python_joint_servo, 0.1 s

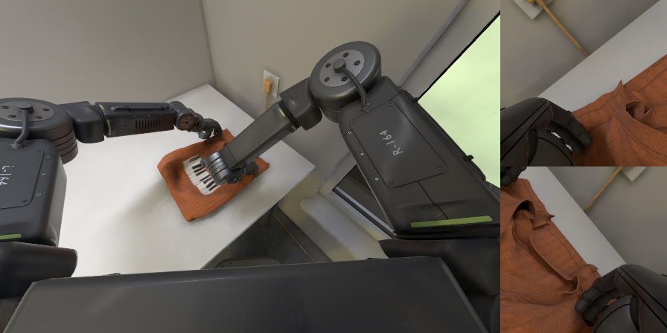R joints 102 -3 -128 105 -111 81 -30, 438 5 809, -1 0 -100, 81 -59 0, 30, tips 13 18 104, 18 61 105, 3 60 105, -11 61 102, -23 62 92. L joints 92 32 -120 79 90 -25 11, 618 121 808, 0 0 -100, -77 63 0, 31, tips 12 -18 105, 18 -61 105, 3 -61 105, -10 -62 103, -23 -63 92. Torso joints 669. Base. Head -3 56. Camera 125 -2 1326, 55 -3 -83, -5 -100 0
right.servo_j([1.777, -0.048, -2.234, 1.840, -1.931, 1.406, -0.530])
right.gripper.move(0.030)
right.move_thumb(0.013, 0.018, 0.104)
right.move_index(0.018, 0.061, 0.105)
right.move_middle(0.003, 0.060, 0.105)
right.move_ring(-0.011, 0.061, 0.102)
right.move_little(-0.023, 0.062, 0.092)
left.servo_j([1.600, 0.557, -2.097, 1.376, 1.570, -0.437, 0.193])
left.gripper.move(0.031)
left.move_thumb(0.012, -0.018, 0.105)
left.move_index(0.018, -0.061, 0.105)
left.move_middle(0.003, -0.061, 0.105)
left.move_ring(-0.010, -0.062, 0.103)
left.move_little(-0.023, -0.063, 0.092)
torso.move(0.669)
base.move(0.000, 0.000, 0.000)
head.move(-0.052, 0.979)

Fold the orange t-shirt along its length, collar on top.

right.servo_j([1.776, -0.048, -2.235, 1.840, -1.932, 1.405, -0.530])
left.servo_j([1.598, 0.556, -2.098, 1.374, 1.567, -0.434, 0.195])
left.gripper.move(0.030)
left.move_thumb(0.013, -0.018, 0.105)
left.move_index(0.018, -0.060, 0.105)
